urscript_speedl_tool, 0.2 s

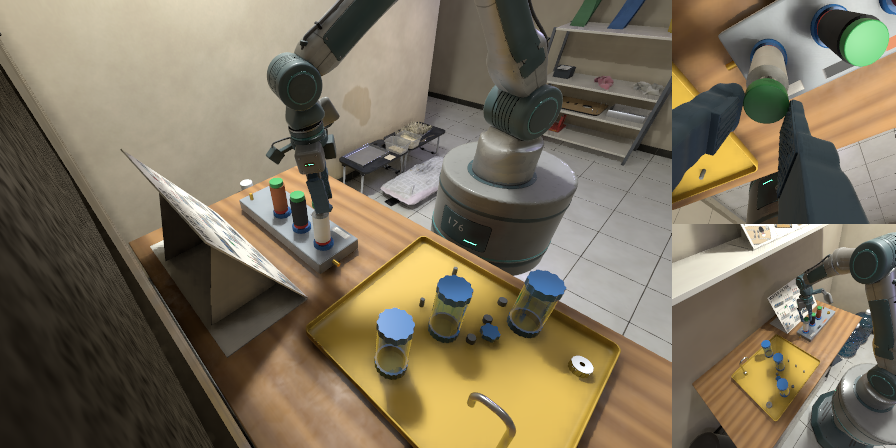R -43 403 587, 13 99 10, 0 -10 99, 33. Base. Camera 569, -3 64 77, 100 4 0

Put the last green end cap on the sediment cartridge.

speedl(in_tool([0.004, -0.001, 0.027, -0.05, 0.03, 0.01]), a=5)
rq_move(167)
set_base([0.000, 0.000, 0.00])
